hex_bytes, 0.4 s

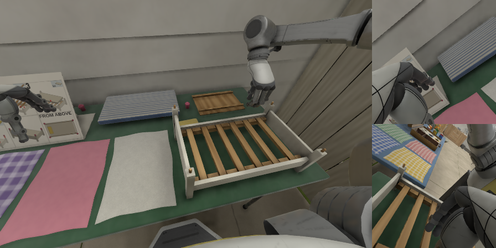R 264 307 409, 0 100 0, 8 0 -100, 28, tips 12 12 134, 24 56 134, 6 56 133, -12 57 129. L -435 275 275, 0 100 0, 21 0 -98, 104, tips 9 10 133, 25 -112 135, 6 -113 135, -11 -113 131. Base. Head -12 46. Camera 508, 0 72 69, 100 0 0

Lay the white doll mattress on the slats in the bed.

79277B7E17EA7EF635BB88008008008008008008008008008008008007FC7FE802800800800000800800800800800800800800800800800800800800800800800
